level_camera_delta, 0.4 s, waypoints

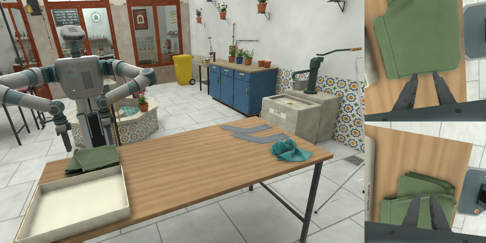R -725 596 1117, 0 100 0, -36 0 93, 22. L -494 601 1192, 0 100 0, -36 0 93, 38. Base. Camera 728, -3 39 92, 100 7 0

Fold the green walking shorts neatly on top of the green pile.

R511519516499500500514 L500500500499500500500 B500500500
